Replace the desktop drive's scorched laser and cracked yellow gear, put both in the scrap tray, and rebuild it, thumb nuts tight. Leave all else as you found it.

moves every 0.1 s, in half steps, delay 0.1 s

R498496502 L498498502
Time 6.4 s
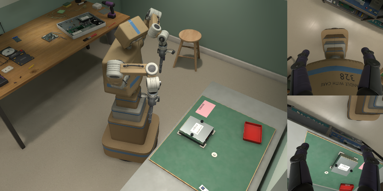C545 R501785503499600499522501597126t500426646i500574647e449717522 L521783616500600500477500403126t500575646i500426647e505716672

R498490502 L496492503
R498478502e501478508 L496480503e488476502
R497468505e499464508 L499470504e485460507
R497468505e501464504 L499468504e487458506
R498484502 Le491478504
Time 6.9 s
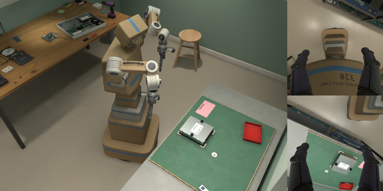C545 R501781504499600500522501597126t500426646i500574647e449713524 L521779616500600500477500403126t500575646i500426647e503711673

hold
hold
hold
hold
hold
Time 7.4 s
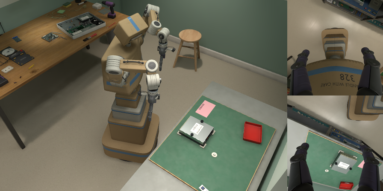C545 R501780503499600500522501597126t500426646i500574647e449711524 L521778616500600500477500403126t500575646i500426647e502708673

L498498502498500500500
L496496503497500505500
L494496503494500509500
L494494503490502514500
L494494503487502519500
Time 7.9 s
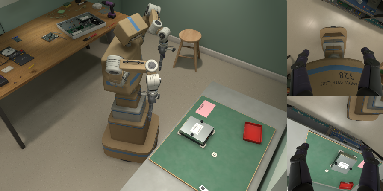C545 R501780503499600500522501597126t500426646i500574647e449711524 L520778615497600498478497403126t500575646i500426647e504709675

L496492503482500526500
L499490504479498530500e570528540
L503488508477498532500e577538547
L510484512474496535500e581548557
L519484517470492538500e583560569
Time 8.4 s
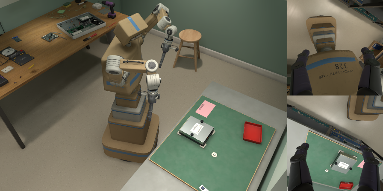C545 R501780503499600500522500597126t500426646i500574647e449711524 L520776616472594481481475405126t500575646i500426647e519714685

L531484525467486540500e583576581
L542488533465482543500e577590588
L555494545465478543500e568604596
L567502557467474542500e552612600
L578516572469466540500e535624607
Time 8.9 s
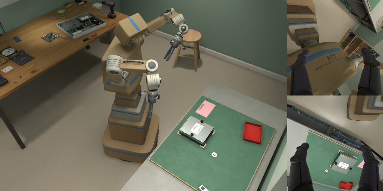C545 R501780503499600500522500597126t500426646i500574647e449711524 L530773622447569450510446416126t500575646i500426647e539734707

L584532587472460539500e512624616
L588548604476454539500e487622620
L582562619482450534500e460614619
L577578639489444530500e438606619
L564590653497442529500e415584615
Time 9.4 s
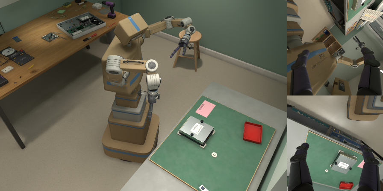C545 R501780503499600500522500597126t500426646i500574647e448711523 L553783647457538418557441443126t500575646i500426647e540765737

L543594663507444525500e399554603
L524594670516444524500e390528593
L504586674524446520500e386500581
L487578677534450518500e388470567
L472564674541456515500e395448551
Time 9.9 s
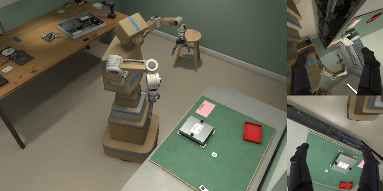C545 R501780504499600500522501597126t500426646i500574647e449711523 L562807690494542410588460475126t500575646i500426647e513777764

L461548667547460514500e404432533
L453530657551466511500e418414517
L451510639555476511500e441400500
L453496626556484508500e459394485
L458482609556492508500e475396474
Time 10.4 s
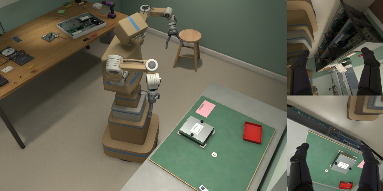C545 R501780504499600499522501597126t500426646i500574647e449711523 L553817731512576436597477491126t500575646i500426647e489758772

L464474596554498509500e487396464
L469468579552502507500e501404457
L477466563546506508500e510414454
L484464549542510507500e518426450
L491466538536510508500e522440451
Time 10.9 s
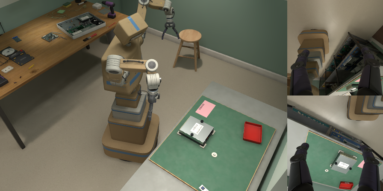C545 R501780504499600499522501597126t500426646i500574647e449711523 L546811754507597475598489483126t500575646i500426647e486733763

L495470527532510507500e523450455
L498474521525508506500e522460462
L498480513519508505500
L497486509513506504500
L499490504
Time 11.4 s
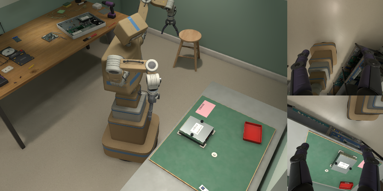C545 R501780504499600499522501597126t500426646i500574647e449711524 L545805760501600497596498474126t500575646i500426647e490721753

hold
hold
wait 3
L496496499
hold
L496496499
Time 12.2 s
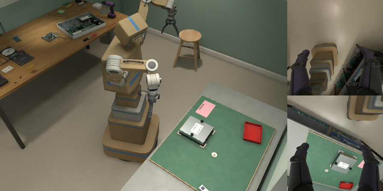C545 R501780504499600499522501597126t500426646i500574647e449711524 L545804760500600500596500472126t500575646i500426647e491720752

hold
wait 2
B500500497
B501501492
B501502485
B501503479
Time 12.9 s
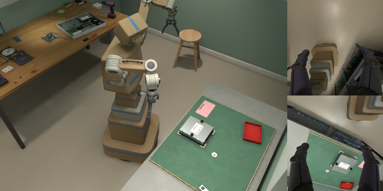C545 R500780503499600499524501597126t500426646i500574647e448711524 L547804759500600500596500471126t500575646i500426647e492720751

B502503474
L496496501 B503504468
B503504462
B503505456
B504506451
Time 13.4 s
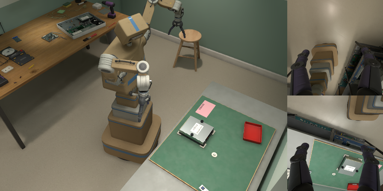C545 R489780501499600500533501594126t500426646i500574647e439711526 L560804751500600500593500462126t500575646i500426647e505720748

B504507446
B505507441
B505507435
B505508433
B506509429
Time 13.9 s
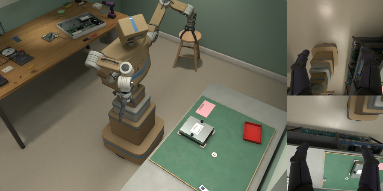C545 R462780499499600500553501585126t500426646i500574647e420711534 L586804728500600500582500443126t500575646i500426647e529720738

B506509424
B506509421
B507509419
B507510416
B507510414
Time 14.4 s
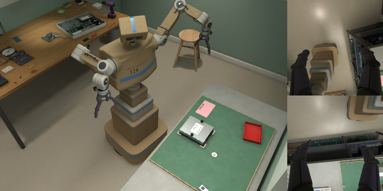C545 R429780505499600500574501567126t500426646i500574647e399711549 L610804691500600500563500423126t500575646i500426647e558720718

B507511410
B508511410
B508510410
B507510409
B507511407
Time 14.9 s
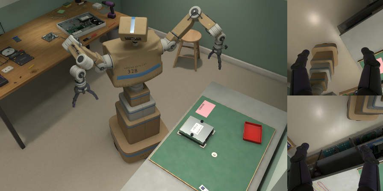C545 R394780523499600500591501541126t500426646i500574647e380711574 L625804643499600500536500407126t500575646i500426647e584720685

B508511408
B508510410
B507510411
B507510413
B507510413
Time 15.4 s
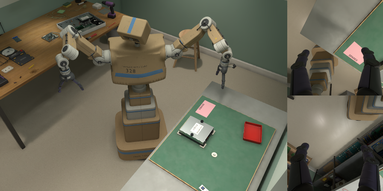C545 R367780551499600500600501510126t500426646i500574647e369711604 L624804591499600500504500400126t500575646i500426647e598720644

B507510415
B507510418
B506509421
B506509423
B506509428
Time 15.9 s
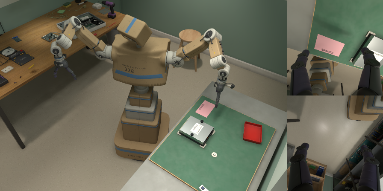C545 R352780581499600501599501483126t500426646i500574647e369711634 L610804550500600500478500403126t500575646i500426647e599720604

B506508431
B505507435
B505507439
B504507444
B504506450
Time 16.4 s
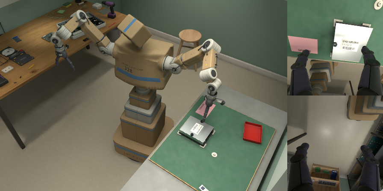C545 R345780612500600501591501458126t500426646i500574647e375711657 L587804516500600500453500412126t500575646i500426647e591720573

B503505455
R500498502 B503505460
B503504467
B502504472
B502503478
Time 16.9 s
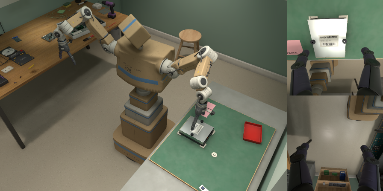C545 R345780629500600501584501445126t500426646i500574647e381711671 L571804500500600500441500419126t500575646i500426647e582720555

B501502483
B501501490
hold
hold
hold
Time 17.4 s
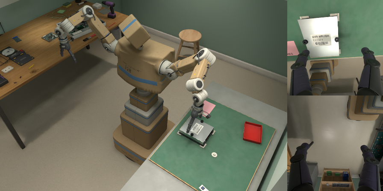C545 R346780635500600501581501442126t500426646i500574647e384711675 L566804495500600500438500422126t500575646i500426647e579720549

L500498502500510500500t500495500i500506500e503506495
L498498500500524500500t500488500i500512500e505508493
L498498500500536500500t500488500i500512500
L498498498500544500500t500490500i500511500
L498496498500548500500t500493500i500511500e493500495
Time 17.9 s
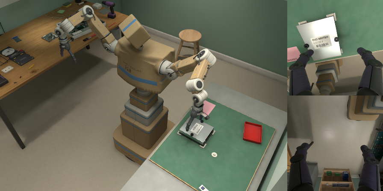C545 R346780634500600501581501442126t500426646i500574647e384711675 L565804495500600500424500434108t500563646i500438647e579720548

L496496499498552500500t500495500i500511500e501506492
L496496499498552500500t500495500i500511500
L498498498500550500500t500494500i500511500
L498498498500552500500t500493500i500511500
L498498498500552500500t500492500i500511500e497502492
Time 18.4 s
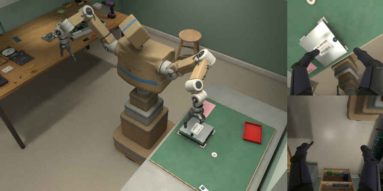C545 R346780634500600501581501442126t500426646i500574647e384711675 L564804494500600500403500474082t500553646i500454647e578720548

L498496498498552500500t500492500i500512500e503508491
L498500498500550500500t500492500i500512500
L496518499500550500500t500492500i500512500
L496542499500550500500t500493500i500511500
L498568498500544500500t500489500i500506500
